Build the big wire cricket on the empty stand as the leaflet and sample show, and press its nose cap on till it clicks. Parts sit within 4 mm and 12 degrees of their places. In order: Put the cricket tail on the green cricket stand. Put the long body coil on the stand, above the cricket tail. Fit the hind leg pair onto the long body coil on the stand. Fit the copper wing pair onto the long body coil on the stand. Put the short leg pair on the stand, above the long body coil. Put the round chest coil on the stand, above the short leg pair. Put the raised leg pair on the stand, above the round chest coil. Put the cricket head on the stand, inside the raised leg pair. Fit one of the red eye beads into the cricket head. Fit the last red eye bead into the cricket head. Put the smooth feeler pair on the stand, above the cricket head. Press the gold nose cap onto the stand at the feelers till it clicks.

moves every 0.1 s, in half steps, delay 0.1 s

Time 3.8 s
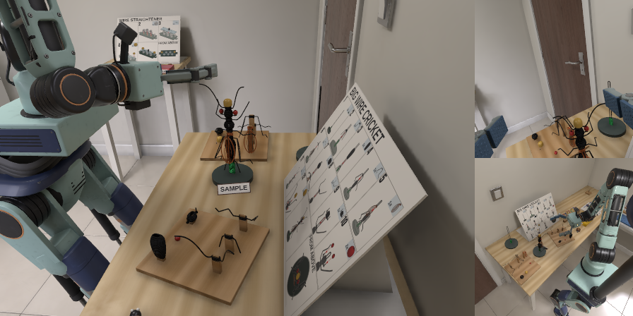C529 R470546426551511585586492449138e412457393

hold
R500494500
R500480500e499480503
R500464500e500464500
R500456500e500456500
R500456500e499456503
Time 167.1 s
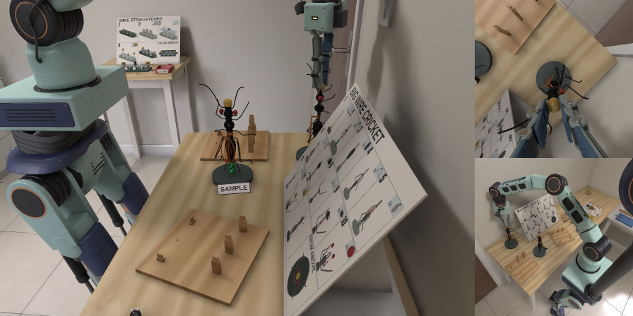C529 R549565462501600500565500576020e470468435

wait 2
R499488498
R499480498
R500478500
R501482502500500500500
hold
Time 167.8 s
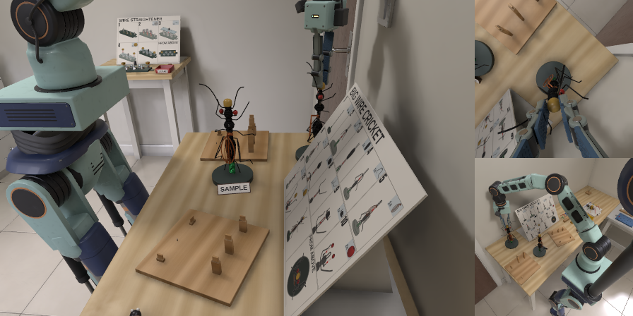C529 R549564461500600500565500576020e470468435

hold
R498490501
hold
hold
R498500501
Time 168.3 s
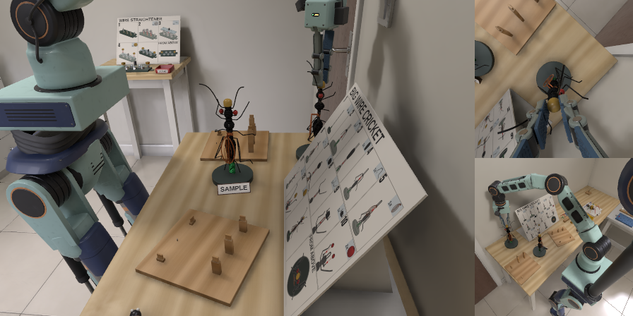C529 R550564462500600500565500576020e470468435

R498508501
R497510499
R499498498
R501500497
R502504499
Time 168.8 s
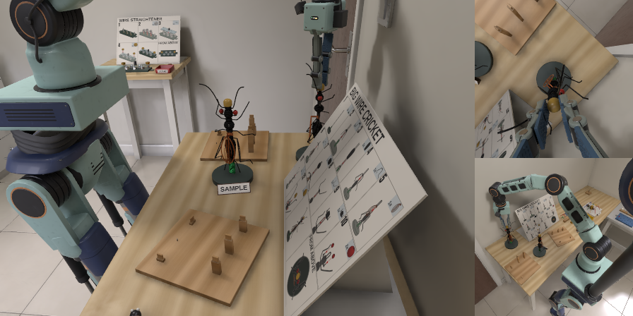C529 R549565462500600500565500576020e470469435

hold
hold
R499498498
R499502498500500500510
R500500500500500500503
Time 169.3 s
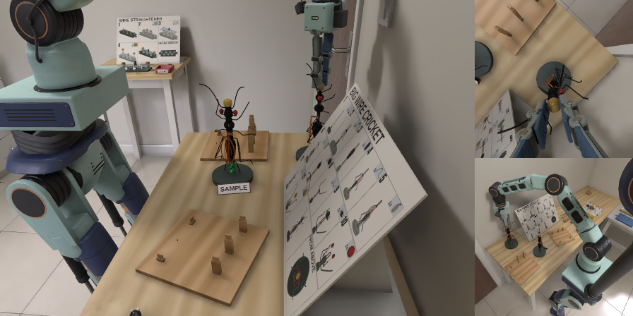C529 R549565462500600500565500576022e470468435

R500498500
R500490500
R498482501
R498478501
R500482500
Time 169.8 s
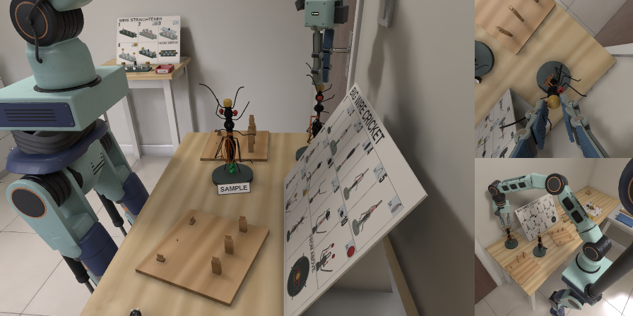C529 R549562462500600500565500576023e469467435

R500490500
hold
hold
R500500500500500500477
hold
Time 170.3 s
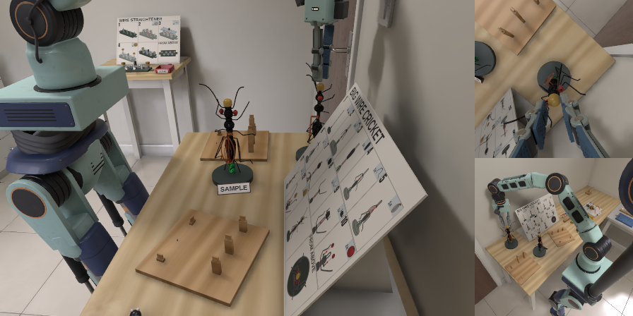C529 R549561462500600500565500576021e469467436

hold
hold
hold
R500506500
R500510500
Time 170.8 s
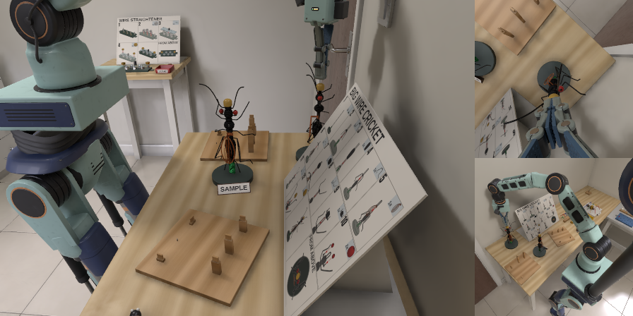C529 R549561462500600500565500576000e469467436

R500512500
R502510499
R500510500
R500508500
R500508500
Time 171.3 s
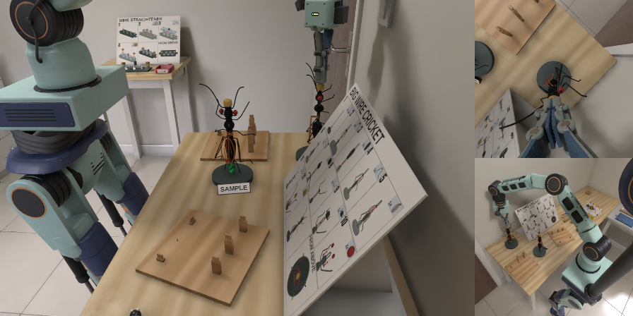C529 R549564462500600500565500576000e470468436

R500508500
R500510500
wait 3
R500512500
R500516500
R500518500
hold
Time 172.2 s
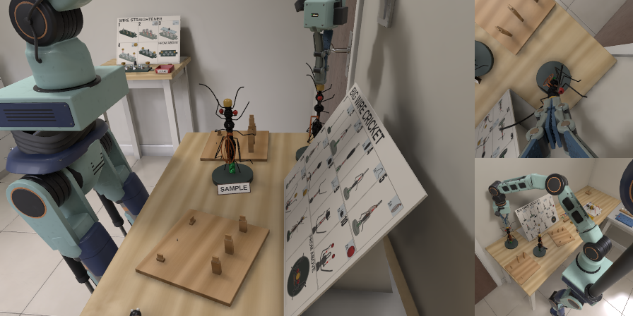C529 R549564462501600500565500576000e470468436

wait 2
R500506500
R500494500
R500484500
R500478500
R500486500
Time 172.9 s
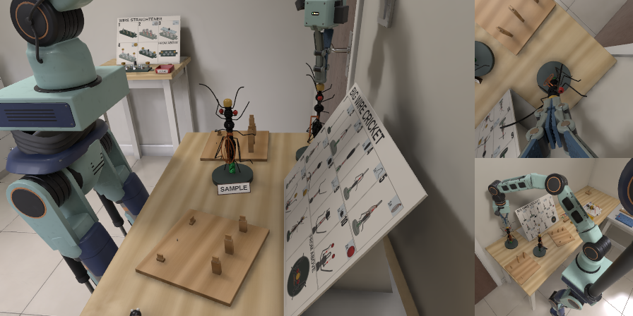C529 R549562462500600500565500576000e469467436

hold
hold
hold
R500498500
R500488500
R500474500
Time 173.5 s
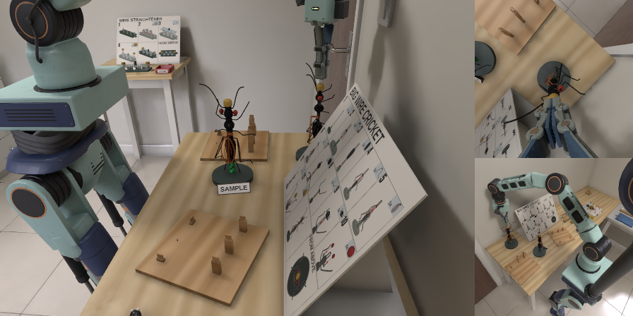C529 R549560462500600500565500576000e469466436

R500460500
R498452501
R492446500
R481446500500500500511e479476494
R463458495
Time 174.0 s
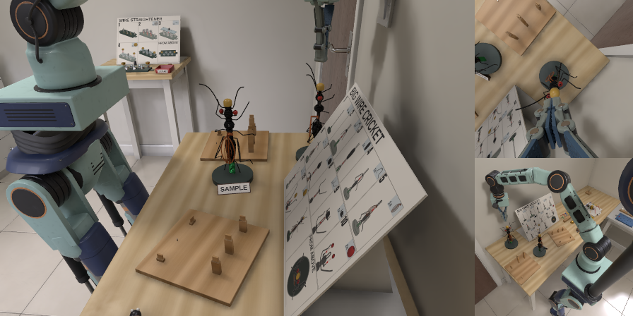C529 R547547462500600500565500576000e465462436

R448470493500500500530
R441480493
R444486494501500502534
R448490495
R450492495499500503526
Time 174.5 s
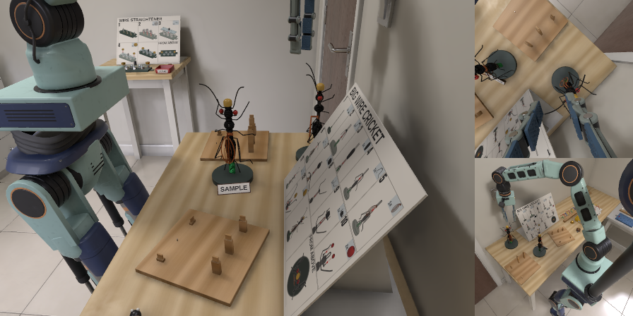C529 R533541460500600500565500576049e452450433

R450490495
R455490495500500500514
R465494496
R476496497501500502500
R489498499
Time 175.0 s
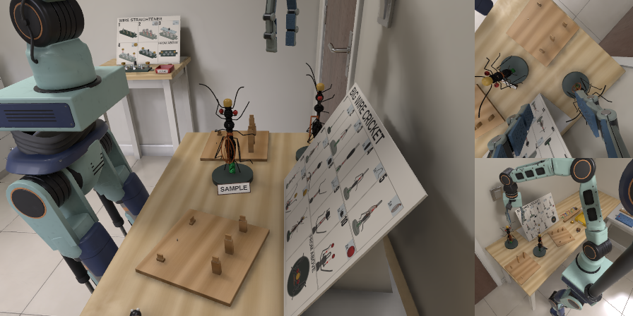C529 R522539459501600500565500576070e443443433

hold
hold
hold
hold
hold
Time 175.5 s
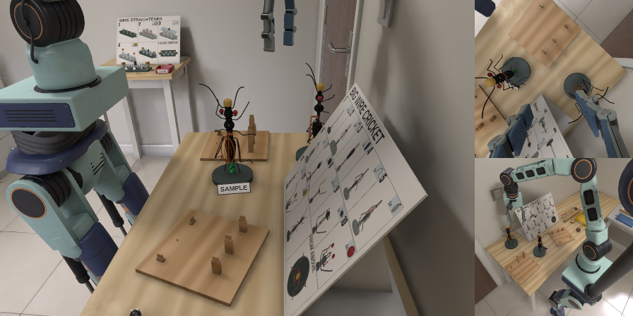C529 R522539459500600500565500576070e442443433

hold
hold
hold
hold
hold
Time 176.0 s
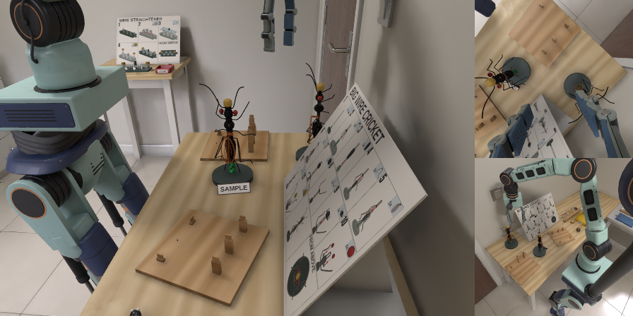C529 R522539459500600500565500576070e443443433

done
